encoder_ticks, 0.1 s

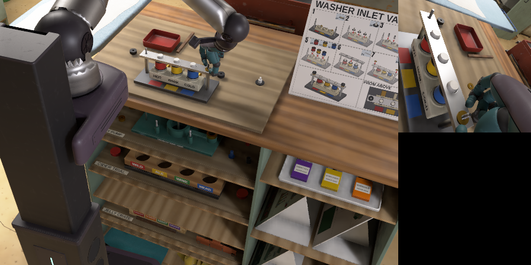R joints 1 74 -55 97 -75 -80 41, 485 -205 979, 0 0 -100, 78 63 0, 15, tips 17 26 107, 17 68 108, 6 43 74, -10 40 66, -21 39 59. Torso joints 882. Base. Camera -699 -502 1856, 71 19 -68, 29 -96 3
2056,2894,1425,3156,1196,1137,2509,15,17,26,107,17,68,108,6,43,74,-10,40,66,-21,39,59,882,0,0,2048

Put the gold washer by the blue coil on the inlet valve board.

2057,2896,1427,3156,1197,1138,2508,15,17,26,107,17,69,108,6,43,73,-10,40,66,-22,39,59,882,0,0,2048
